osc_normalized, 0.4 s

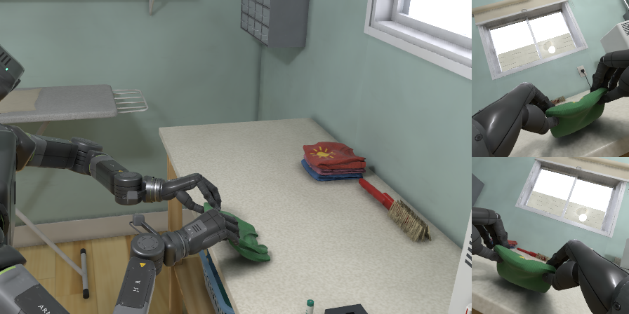R 555 -61 953, 69 43 -58, 64 1 77, 3, tips 15 34 125, 21 52 126, 3 52 126, -12 47 122, -28 49 109. L 554 56 952, 70 -42 -58, -64 0 -77, 3, tips 16 -32 126, 23 -50 126, 3 -50 126, -13 -47 121, -28 -49 109. Base. Camera 239 -1147 1638, 27 88 -40, 96 -28 3

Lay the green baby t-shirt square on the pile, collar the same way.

[0.068, 0.000, 0.165, 0.000, 0.067, 0.000, 1.00, 0.000, 0.000, 0.000, 0.000, 0.000, 0.000, 0.000, 0.000, 0.000, 0.000, 0.000, 0.000, 0.000, 0.000, 0.000, 0.075, 0.001, 0.166, -0.001, 0.068, 0.001, 1.00, 0.000, 0.000, 0.000, 0.000, 0.000, 0.000, 0.000, 0.000, 0.000, 0.000, 0.000, 0.000, 0.000, 0.000, 0.000, 0.000, 0.000, 0.000]
